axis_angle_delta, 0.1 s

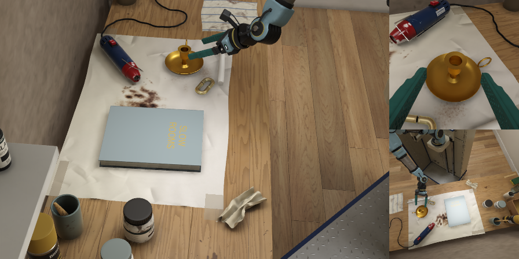R 400 -735 89, 31 -77 -56, -93 -37 0, 80. Camera 1338 292 1136, -47 -52 -71, -76 65 3

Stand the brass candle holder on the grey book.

position: -0.4 -0.4 -0.2; rotation: 0.88 -0.09 -0.46 0.6
